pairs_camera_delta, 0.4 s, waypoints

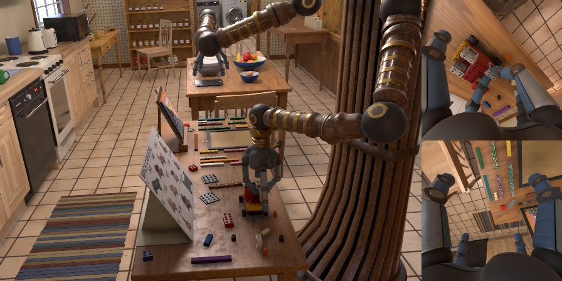R 3 -396 2262, 4 92 39, -83 25 -50, 195, tips 0 -110 179, 109 0 179, 0 109 179, -109 0 179. L 181 178 1452, 5 92 40, 100 -5 -2, 10, tips 0 15 178, 116 0 177, 0 -14 179, -116 0 176. Base. Camera 1598, -4 -92 -39

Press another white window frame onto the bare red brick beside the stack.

R: position x=+0 y=+0 z=+0 thumb thumb_x=+0 thumb_y=+0 thumb_z=+0 index index_x=+0 index_y=+0 index_z=+0 middle middle_x=+0 middle_y=+0 middle_z=+0 ring ring_x=+0 ring_y=+0 ring_z=+0 | L: position x=-3 y=+0 z=-1 rotation rx=+0.2 ry=-0.6 rz=+0.1 grip=-10 thumb thumb_x=+0 thumb_y=-12 thumb_z=-7 index index_x=+0 index_y=+0 index_z=+0 middle middle_x=+0 middle_y=+18 middle_z=-11 ring ring_x=+0 ring_y=+0 ring_z=+0 | base forward=+0 left=+0 turn_left=+0.0
